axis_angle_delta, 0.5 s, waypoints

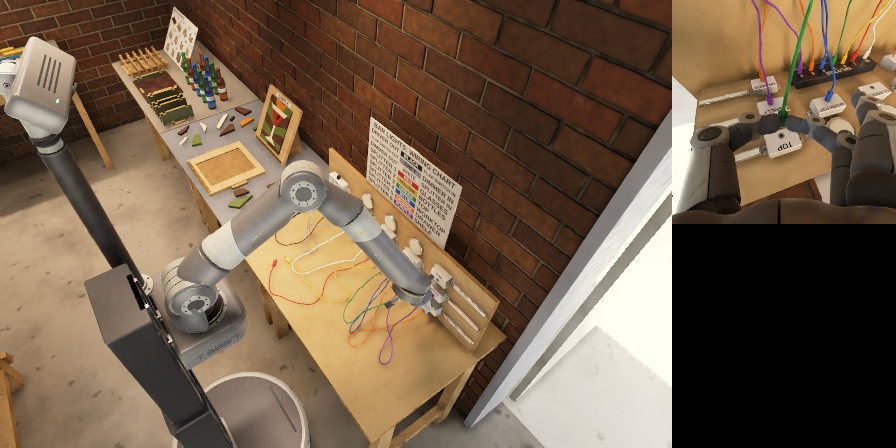R 678 -213 1097, 46 27 -84, 5 94 33, 5, tips 0 -16 159, 30 96 176, 0 12 160, -30 95 176. Base. Camera 19 -713 2280, 38 56 -74, 83 -56 0

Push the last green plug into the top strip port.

position: 3.1 -0.2 -1.1; rotation: 0.18 -0.21 0.96 3.0; gripper: 0.0; thumb: 0.0 1.0 -0.6; index: 0.0 -0.4 0.1; middle: 0.0 -1.5 -1.0; ring: 0.0 -0.3 0.2
base: 0.0 0.0 0.0
